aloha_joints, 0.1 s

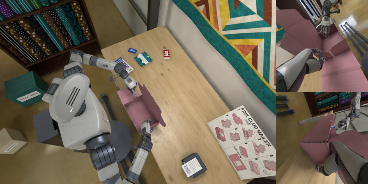R joints -14 42 -27 122 49 -38 -76, 373 -133 831, 60 6 -80, -6 100 4, 45, tips 15 17 124, 21 77 125, 4 77 125, -13 78 121, -28 79 110. L joints 1 59 -31 117 85 -43 -51, 372 183 866, 6 -20 -98, -31 93 -21, 0, tips 33 -78 94, 29 -110 121, 5 -41 64, -10 -38 58, -22 -37 55. Torso joints 780. Base. Camera 216 -314 2021, 15 37 -92, 90 -43 -2
[0.015, 1.027, -0.544, 2.037, 1.481, -0.759, -0.887, 0.00, 0.033, -0.078, 0.094, 0.029, -0.110, 0.121, 0.005, -0.041, 0.064, -0.010, -0.038, 0.058, -0.022, -0.037, 0.055, -0.243, 0.737, -0.471, 2.130, 0.849, -0.663, -1.323, 0.47, 0.015, 0.017, 0.124, 0.021, 0.077, 0.125, 0.004, 0.077, 0.125, -0.013, 0.078, 0.121, -0.028, 0.079, 0.110, 0.780, 0.000, 0.000, 0.000]

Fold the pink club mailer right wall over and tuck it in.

[0.018, 1.024, -0.547, 2.037, 1.471, -0.761, -0.880, 0.00, 0.033, -0.078, 0.094, 0.028, -0.107, 0.122, 0.005, -0.041, 0.064, -0.010, -0.038, 0.058, -0.022, -0.037, 0.055, -0.124, 0.710, -0.496, 2.117, 0.887, -0.892, -1.194, 0.47, 0.015, 0.017, 0.124, 0.021, 0.076, 0.125, 0.004, 0.076, 0.125, -0.013, 0.078, 0.121, -0.028, 0.080, 0.110, 0.780, 0.000, 0.000, 0.000]
